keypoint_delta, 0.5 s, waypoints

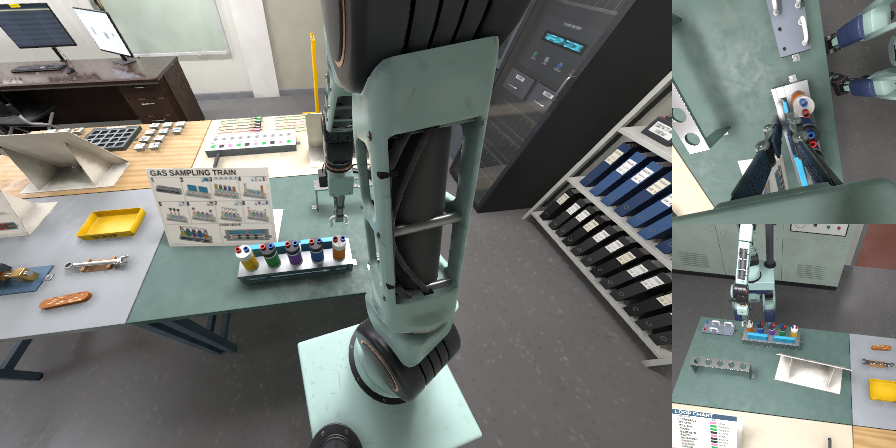R 8 518 444, 1 100 0, 13 0 -99, 9. Base. Head -16 52. Camera 753, 0 79 62, 100 0 0

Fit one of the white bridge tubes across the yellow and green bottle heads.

R311474446500500491498500509 B500500500 E500500
